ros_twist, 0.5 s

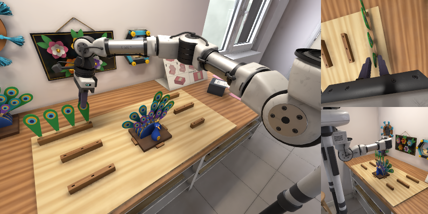R 811 299 152, 1 26 -97, 100 -1 0, 20. Base. Camera 235 367 527, 61 -52 -59, -60 -80 8

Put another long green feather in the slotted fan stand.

twist: {linear: {x: 0.000, y: 0.000, z: 0.000}, angular: {x: 0.00, y: 0.00, z: 0.00}}
gripper: {position: 0.000}
cmd_vel: {linear: {x: 0.000, y: 0.000}, angular: {z: 0.000}}
